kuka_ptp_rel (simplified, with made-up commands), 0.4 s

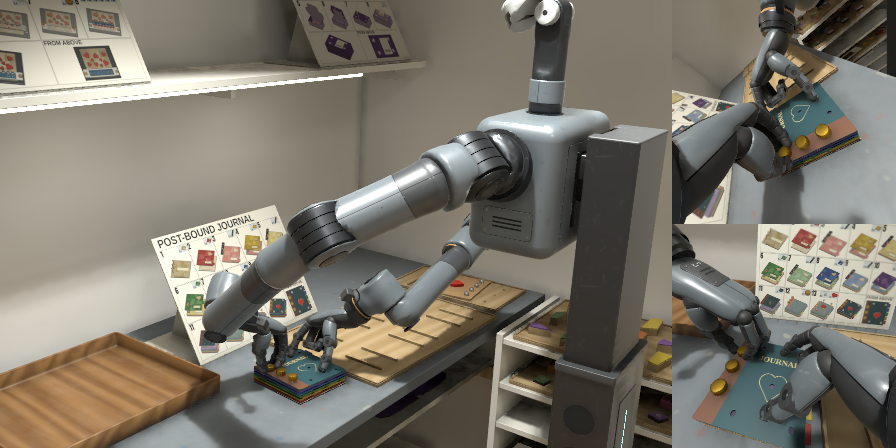R joints 37 12 -88 82 -10 -60 133, 450 182 46, 9 52 -85, 97 -23 -4, 54, tips 19 -3 123, 28 93 125, 6 44 74, -13 41 65. L joints 41 64 -80 68 -41 52 68, 490 262 48, -1 -5 -100, 1 100 -5, 12, tips 12 -33 123, 25 -60 123, 6 -64 122, -13 -40 59. Torso joints 778. Base. Camera -516 1480 806, 55 -79 -27, -82 -58 3

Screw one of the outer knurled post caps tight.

R: PTP_REL {A1 0.04, A2 0.15, A3 0.11, A4 0.07, A5 0.16, A6 0.15, A7 -0.10}
R: GRIP(52.4)
L: PTP_REL {A1 -2.53, A2 9.92, A3 -6.46, A4 21.15, A5 2.01, A6 -42.05, A7 34.68}
L: GRIP(0.0)
L: SET_thumb({thumb_x 4.7, thumb_y -18.5, thumb_z -7.0})
L: SET_index({index_x -0.6, index_y 4.9, index_z -1.3})
L: SET_middle({middle_x 0.0, middle_y 5.8, middle_z -1.5})
L: SET_ring({ring_x 0.0, ring_y 0.3, ring_z 4.3})
SET_base({forward -0.1, left 0.0, turn_left 0.06})
